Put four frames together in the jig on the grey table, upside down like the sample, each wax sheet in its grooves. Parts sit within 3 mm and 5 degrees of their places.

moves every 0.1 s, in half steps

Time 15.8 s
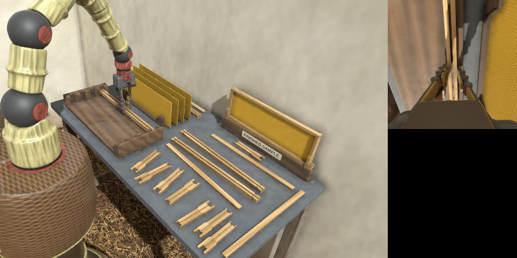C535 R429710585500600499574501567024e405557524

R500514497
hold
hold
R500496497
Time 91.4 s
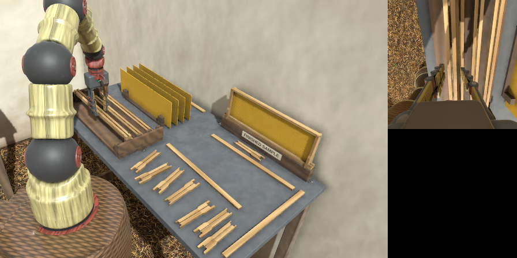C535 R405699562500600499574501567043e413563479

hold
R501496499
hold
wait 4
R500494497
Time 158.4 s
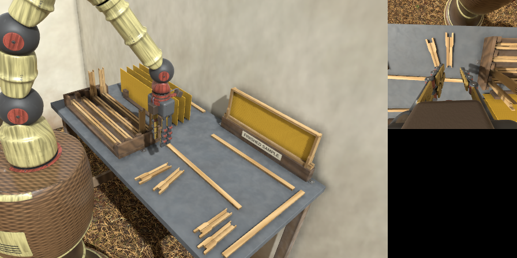C535 R480685494499600501430499571043e414533473

R512596478496514501500
R502574490
R499550496
R497524500
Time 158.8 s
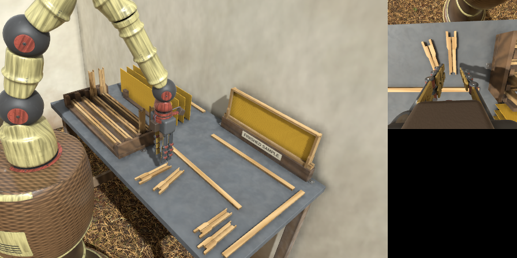C535 R481700492499600500433499574043e427541476

R497506500499500499500
R499498499
hold
R499502499
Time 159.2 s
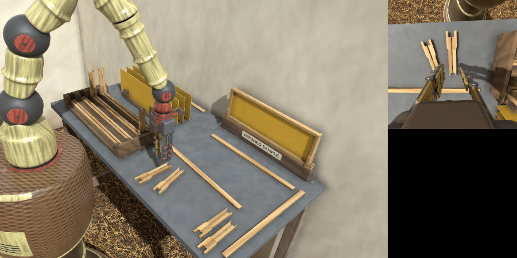C535 R481701492499600500432500574043e428542476

R499522499
R497542500
R497556500
R499558499
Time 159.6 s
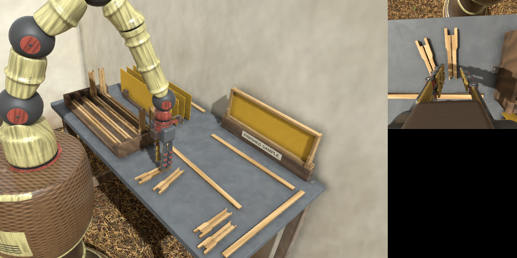C535 R481711492499600500432499574043e435547478

R497548497
R497532497500500497479
R496514499
R496502499
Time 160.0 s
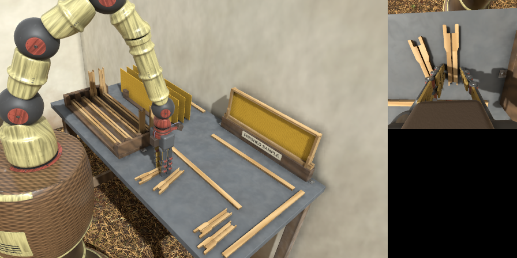C535 R481717492500600500433500574043e440552480

hold
hold
hold
R499498499500500500484
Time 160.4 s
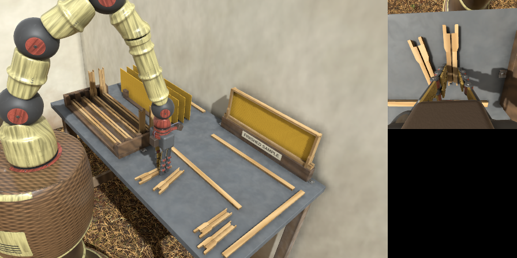C535 R481717492500600500432500574026e440552480

hold
hold
hold
hold
hold
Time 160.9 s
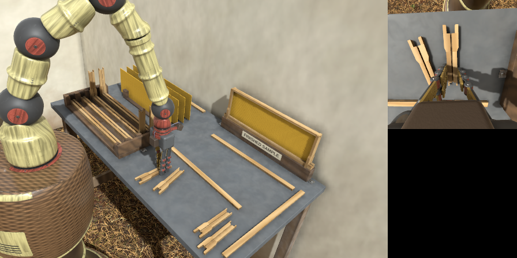C535 R481717492500600500432500574026e440552480

R499472499
R497444500
R496410501500498500500
R490388504500494500500
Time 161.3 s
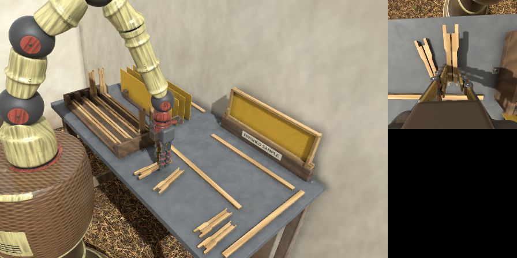C535 R481707492500600500432500573026e432545478

R484376513500488500500
R477374522499480501500
R464378538500470503500
R454388550500460503500
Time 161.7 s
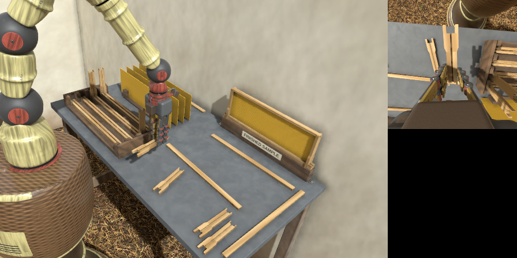C535 R476681497501600499422501563026e411532474

R440406561500448503500
R430426571500438503500
R423452578501432501500
R422472581503432503500
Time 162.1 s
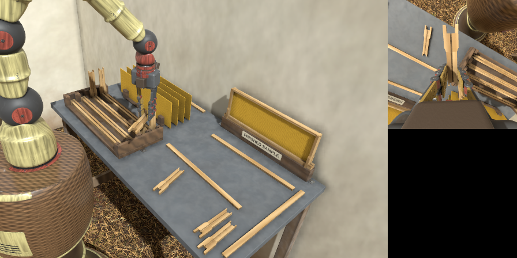C535 R462665512501600499403501525026e394527472

R421490580501432504500
R421500582503432503500
R417506587508434503500
R411508592517438506500
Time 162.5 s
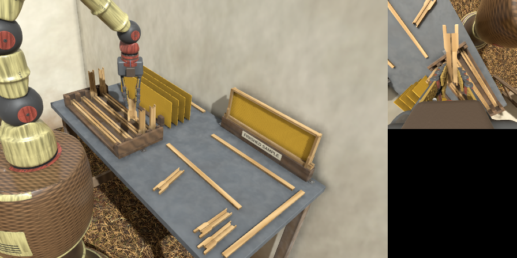C535 R445665530500600500403500476026e389527474

R407510593524444510500
R407510593531452517500
R407510596538462525500
R408510598543470530500
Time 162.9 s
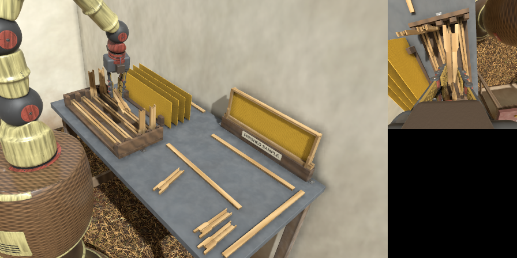C535 R425668551486597518418499443026e388528478

R408510595548478537500e535518544
R410508594552484542500e545526554
R414506592555492545500
R417504589553496546500
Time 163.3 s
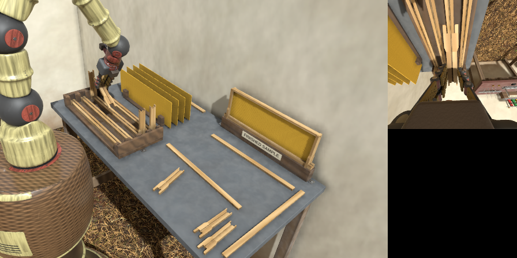C535 R406671571457578545426498433026e396533488

R421502585554500547500
R422502584554502547500
R424506582554502547500
R427510580553502546500
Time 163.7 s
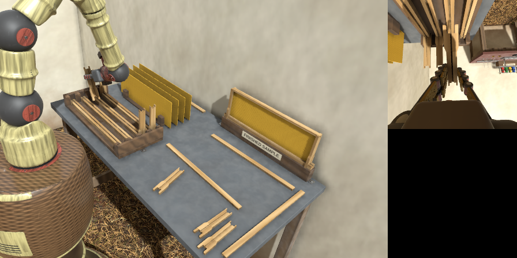C535 R389672590437538567427499432026e408549508

R433524571547502543500
R441538560541502536500
R463546533525502523500
R486544508
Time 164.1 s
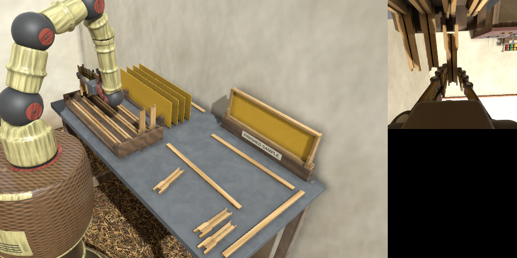C535 R377679603432501573427499432026e413575531

R499524496
R500506494501502499500
hold
R500500500500500500500
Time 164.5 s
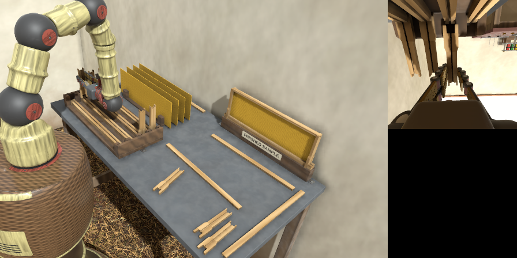C535 R377683602433500574426500433026e413579533

hold
hold
hold
hold
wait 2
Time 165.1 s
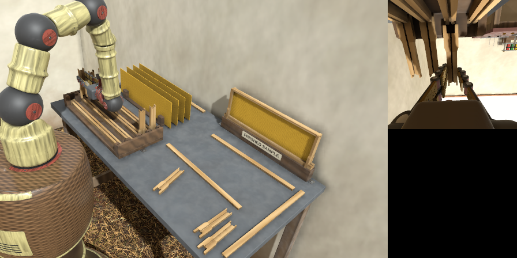C535 R377683603433500574426499433026e414579533

R497498500
R494500503
R494502506
R496504504
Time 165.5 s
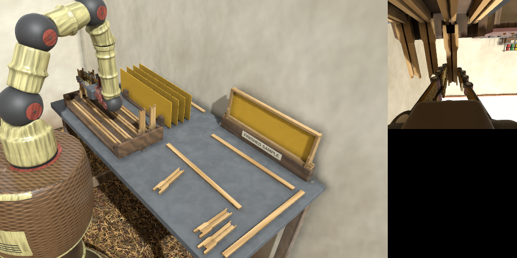C535 R376684604433500574426499433026e413580534

R497506500
R500506497
R500506497
R500506497
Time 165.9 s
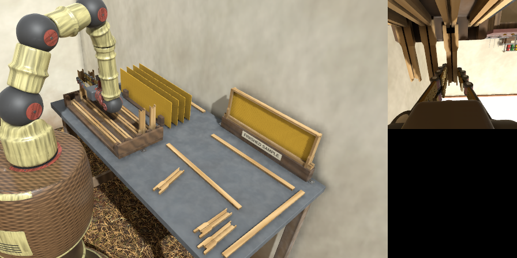C535 R376685604433500574426499433026e413582535

R500508497
R500508497
R500506497
R500506497
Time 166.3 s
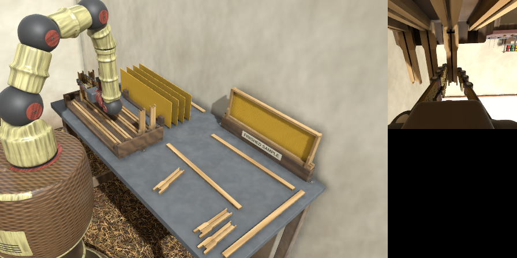C535 R376688604433500574426499433026e414584536

R500506497
R500506497
R500504497
hold
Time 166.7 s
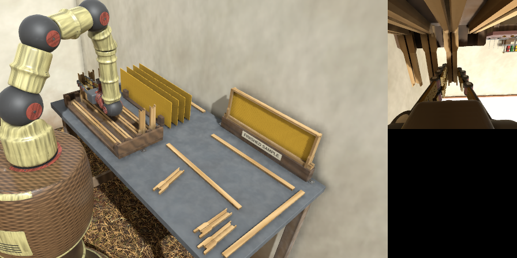C535 R376690604433500574426499433026e414586537

hold
R500498497500500500514
hold
hold
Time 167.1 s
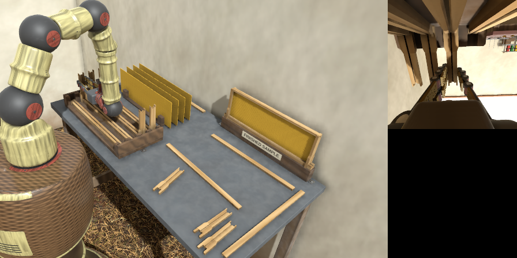C535 R376690604433500574426499433026e414586537

hold
hold
hold
hold
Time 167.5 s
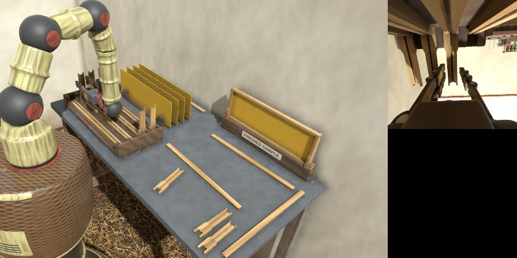C535 R376690604433500574426499433040e414586537

hold
hold
hold
hold
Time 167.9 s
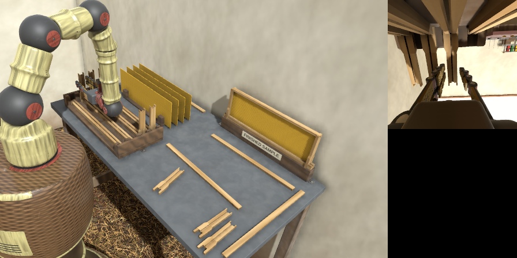C535 R376690604433500574426499433040e414586537

hold
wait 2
R513482482
R530464465
R542440451
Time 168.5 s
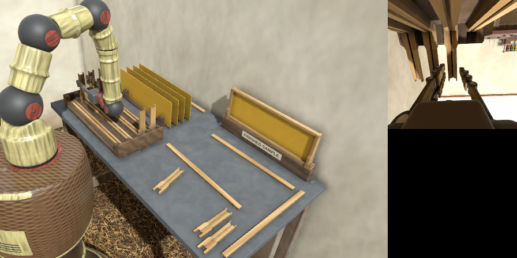C535 R379687600433500574426499433040e417583533

R545418448
R537396458496500496500
R533388465490498490500
R545402451479498481500
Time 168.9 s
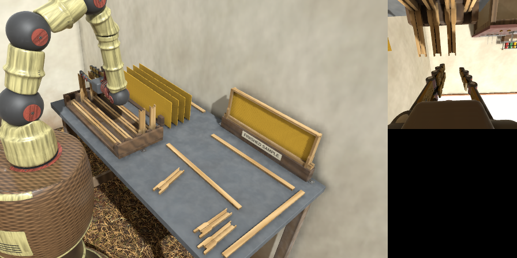C535 R388667591433505574426499433040e416562516

R563430430471498473494
R582456415465498467500
R589480408461498466500
R592498408459500464500
